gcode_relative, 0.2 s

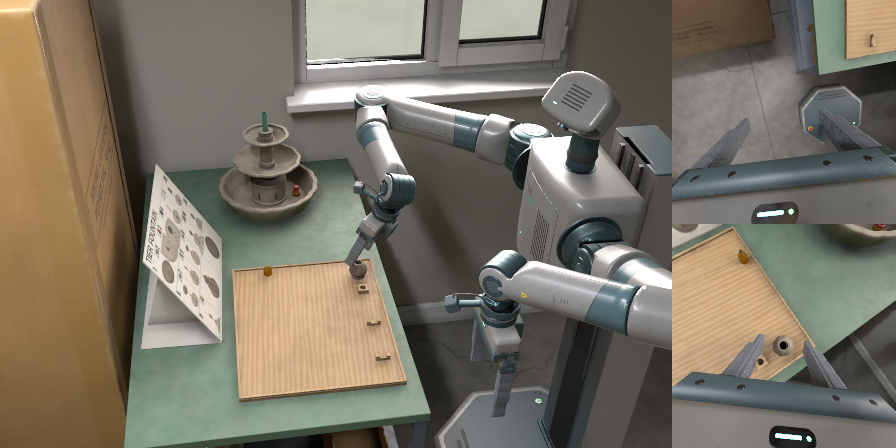R 498 -219 87, 31 -27 -91, -65 -76 0, 72. L 346 392 233, 0 0 -100, 0 -100 0, 128. Base. Camera 757 1366 1321, -10 -81 -58, -99 12 0

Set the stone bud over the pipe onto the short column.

T1 G91 G1 X0.0 Y-0.3 Z-2.5
